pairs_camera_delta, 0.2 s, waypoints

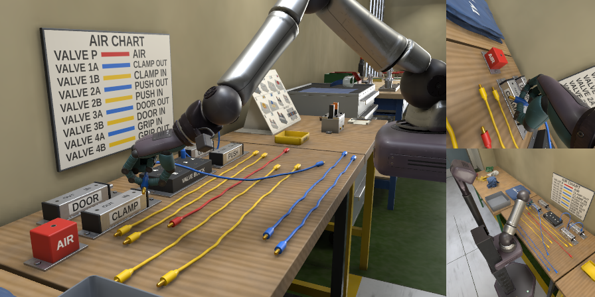R -165 77 829, -26 86 44, -96 -20 -17, 2, tips 17 35 106, 19 58 108, 7 45 63, -10 43 56, -22 42 51. Base. Camera 366, -2 -97 -24

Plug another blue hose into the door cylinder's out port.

position x=-44 y=-11 z=+2 rotation rx=+9.9 ry=-5.5 rz=+0.6 grip=-2 thumb thumb_x=+2 thumb_y=+16 thumb_z=-9 index index_x=+2 index_y=-17 index_z=-11 middle middle_x=+0 middle_y=+0 middle_z=+0 ring ring_x=+0 ring_y=+0 ring_z=+0 little little_x=+0 little_y=+0 little_z=+0 | base forward=+0 left=+0 turn_left=+0.0
